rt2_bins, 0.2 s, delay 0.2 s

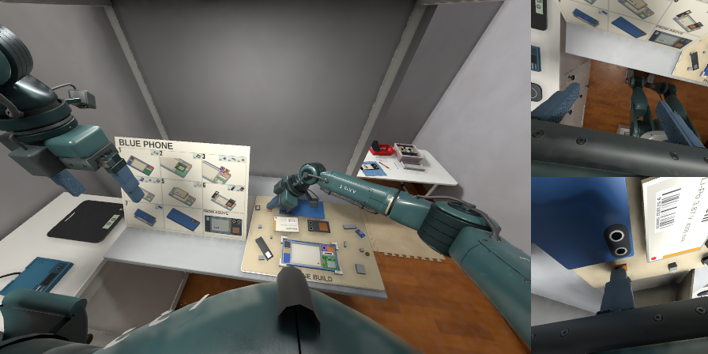R 509 42 29, 0 58 -82, -100 0 0, 0. L 289 324 306, 1 0 -100, 0 -100 0, 110. Base. Camera 111 10 542, 73 9 -68, 13 -99 0

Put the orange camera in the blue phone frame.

0 130 128 134 128 128 127 255 128 128 128 128 128 128 0 128 128 128
